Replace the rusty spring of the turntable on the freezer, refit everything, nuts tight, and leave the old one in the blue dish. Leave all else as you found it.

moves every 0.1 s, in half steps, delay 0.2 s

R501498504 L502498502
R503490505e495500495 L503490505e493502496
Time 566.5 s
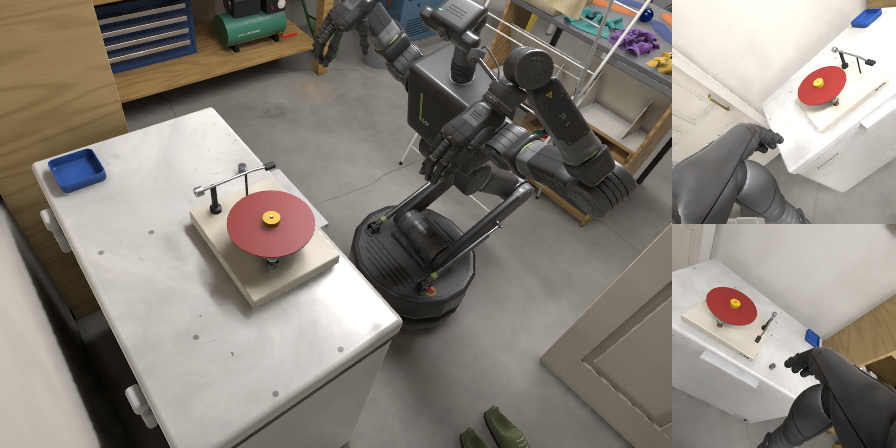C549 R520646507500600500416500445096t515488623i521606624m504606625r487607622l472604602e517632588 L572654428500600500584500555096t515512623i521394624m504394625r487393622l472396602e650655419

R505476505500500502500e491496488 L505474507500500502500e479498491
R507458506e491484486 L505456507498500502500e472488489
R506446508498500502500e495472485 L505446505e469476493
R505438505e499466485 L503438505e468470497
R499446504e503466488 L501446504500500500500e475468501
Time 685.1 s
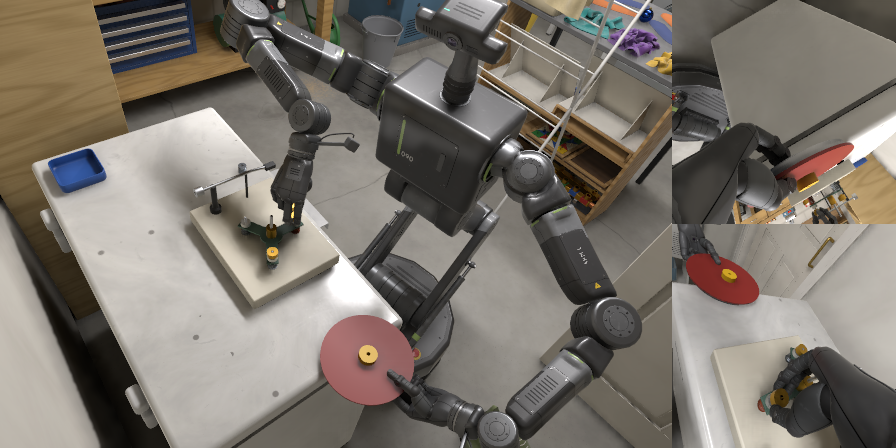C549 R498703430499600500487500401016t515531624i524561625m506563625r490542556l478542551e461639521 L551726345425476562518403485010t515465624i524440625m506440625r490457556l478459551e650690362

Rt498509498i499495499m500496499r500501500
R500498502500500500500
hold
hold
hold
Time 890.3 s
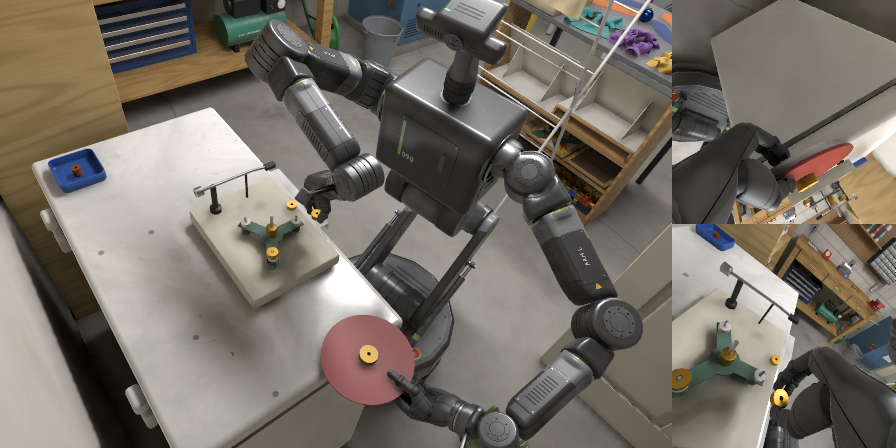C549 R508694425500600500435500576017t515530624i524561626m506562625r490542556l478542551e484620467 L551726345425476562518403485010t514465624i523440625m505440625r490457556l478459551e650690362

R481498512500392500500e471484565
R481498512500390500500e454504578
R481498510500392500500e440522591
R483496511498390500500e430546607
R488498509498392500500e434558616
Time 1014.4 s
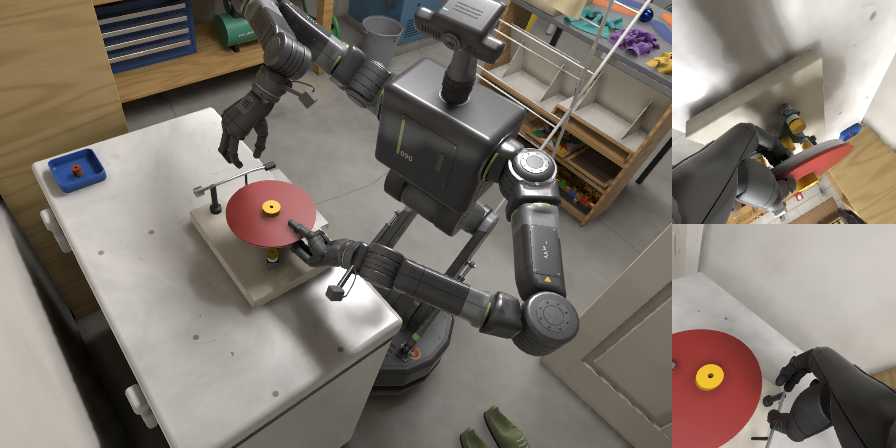C549 R470670439500600500420500440030t515524625i524569625m506570626r490540566l478539559e468628530 L497693410425476562519403485010t514465624i523440625m505440625r490457556l478459551e612680354

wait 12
Lt507454472
hold
hold
hold
hold
hold
hold
L502496502
L502504502i495531483
L503514503
L503518503
L502514502
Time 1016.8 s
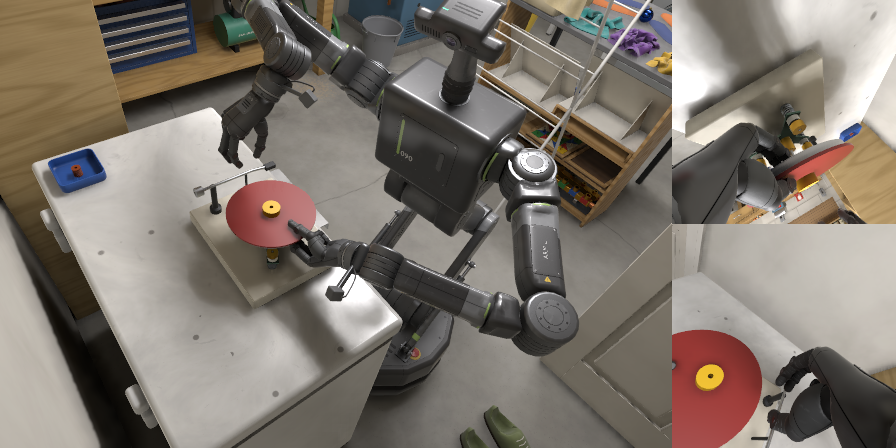C549 R470670439500600500420500440030t515524625i524569625m506570626r490540566l478539559e468628530 L496694410425476562519403485010t514465624i523441625m505440625r490457556l478459551e612680354

L502514502i495531483
L503516503
L503514503502500500500
L502510502
L502504502
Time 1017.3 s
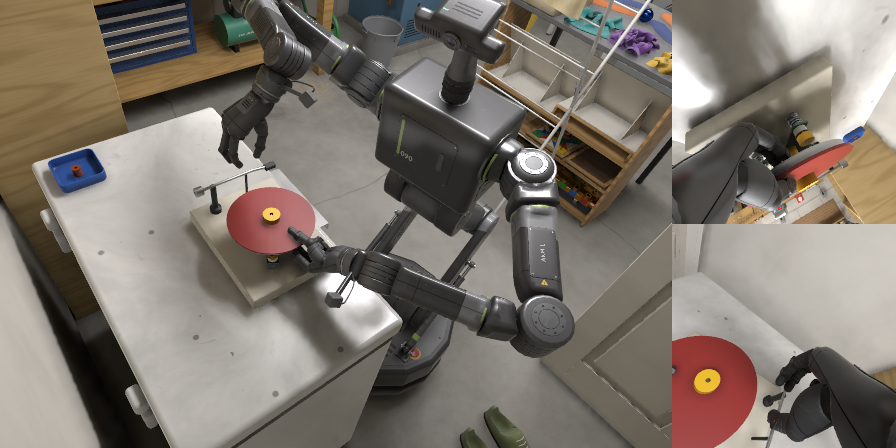C549 R470670439500600500420500440030t515524625i524569625m506570626r490540566l478539559e468628530 L497700411425476562519403485010t514465624i523441625m505440625r490457556l478459551e612684355

hold
hold
hold
hold
hold
hold
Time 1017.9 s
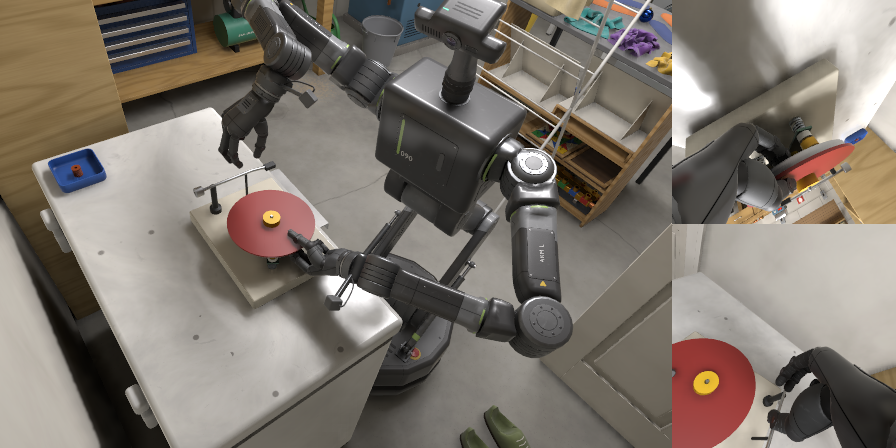C549 R470670439500600500420500440030t515524625i524569625m506570626r490540566l478539559e468628530 L497702411425476562518403485010t514465624i523441625m505440625r490457556l478459551e612685355

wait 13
Lt506455474i495529484m500524486
Rt500495500i500506500m500505500 Lt502477491i497515494m500512494
Rt500490500i500510500m500510500 Lt500501500i501500500m500501500
Li501499500m500499500
Lt500501500i501498500m500498500
Rm500501499 Lt500501500i500498500m500498500
L502498500t500502500i499498500m500497500
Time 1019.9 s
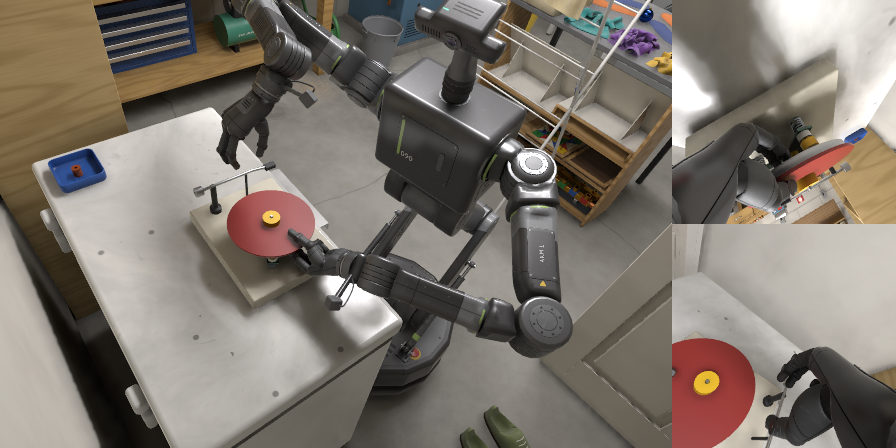C549 R470670439500600500420500440047t515516625i524578625m506578626r490540566l478539559e468628530 L497701411425476562519403485014t514468624i524439625m505439625r490457556l478459551e612685355

Lt500509499i499491500m500491500r500500503l501502502
Lt500508500i500490500m501490500r500502506l501502506
Lt501505500i500493500m501495500r500501504
Li501500500m501501500r500502505l500501503
R507488506 L510498494497500495500i500503500r500502503l500500502
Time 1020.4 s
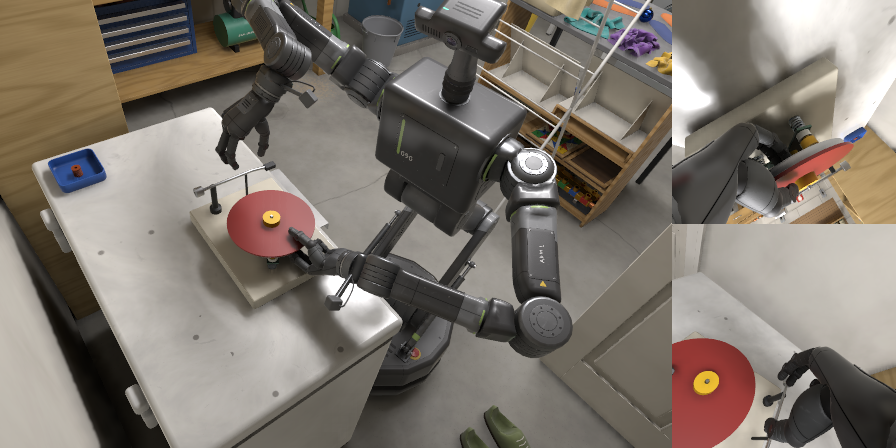C549 R470670439500600500420500440050t515514625i524579625m506579625r490540566l478539559e468628529 L497701411425475562519403484032t514476624i523429625m506429625r490458560l479461555e612685355

R511472515 L522496483494500490500r500502503l500500502e516468491
R515458524 L537494472492500490500r500500502
R518452529498500500500 L549494466493500494500r500500502l500500502
R519454527e503504515 L556496460
R515458524e500506508 L560492452r500500501
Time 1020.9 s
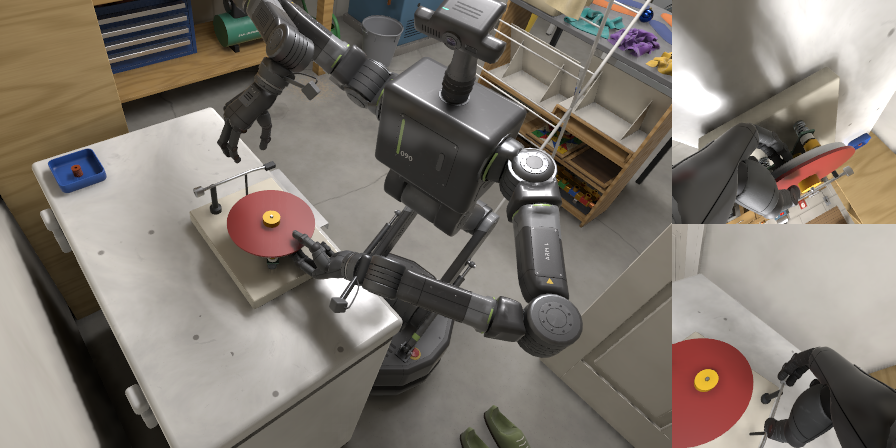C549 R472666441500600500420500440050t515514625i524579625m506579625r490540566l478539559e469627532 L500701407424481562514402488030t515476624i524431625m506431625r490460564l479461558e616681354

R509472514 L565478447
R505486507 L571458442
L573446443
L570442444
L560448454
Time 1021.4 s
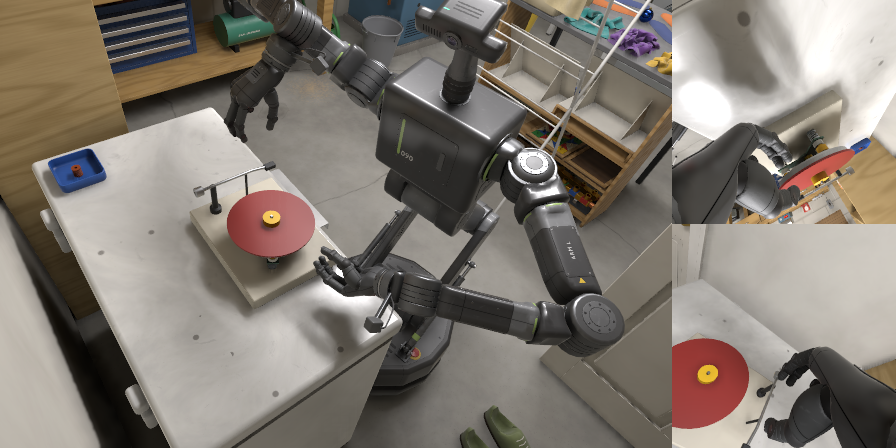C549 R475658446500600500420500440050t515514625i524579625m506579625r490540566l478539559e469628534 L516697395424483562513401489030t515476624i524431625m506431625r490460566l478461560e634679354

L542460467
L525476481
L510490492
hold
hold
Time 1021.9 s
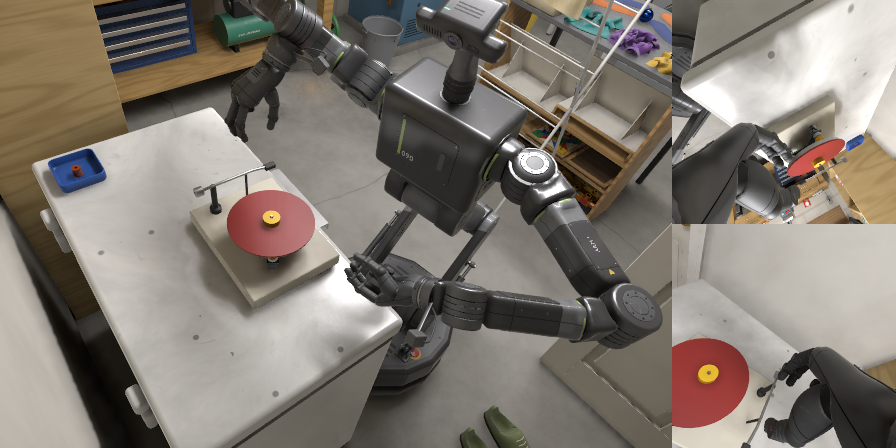C549 R475658446500600500420500440050t515514625i524579625m506579625r490540566l478539559e469628534 L530686384424483562513401490030t515476624i524431625m506431625r490460566l478461560e648675357

hold
hold
hold
R502498500
hold
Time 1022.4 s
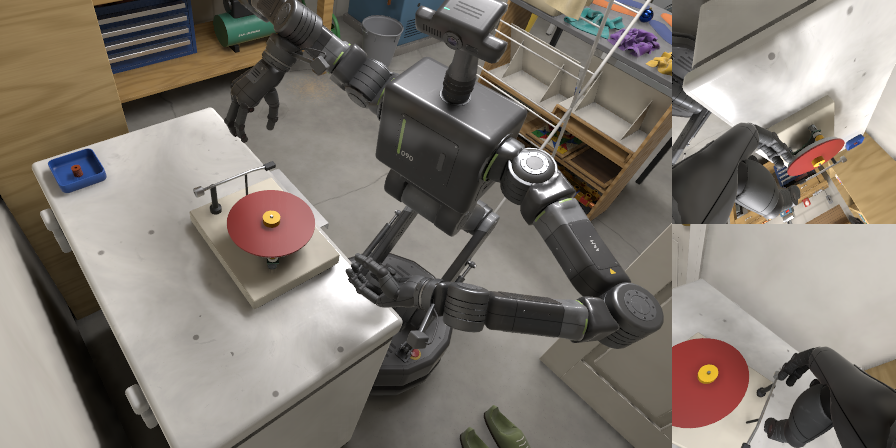C549 R475658446500600500420500440050t515514625i524579625m506579625r490540566l478539559e469628534 L530686384424483563513401489030t515476624i524431625m506431625r490460566l478461560e648675357

hold
R502498500
hold
hold
hold
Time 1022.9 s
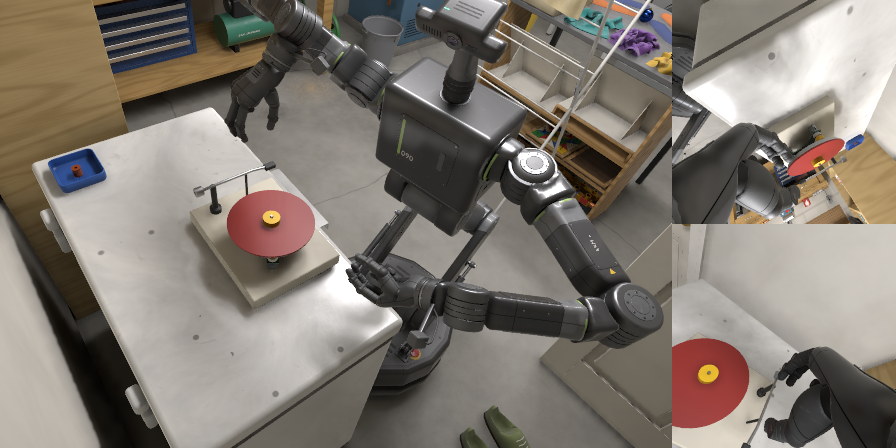C549 R475658446500600500420500440050t515514625i524579625m506579625r490540566l478539559e469628534 L530686384424483563513401489030t515476624i524431625m506431625r490460566l478461560e648675357

done
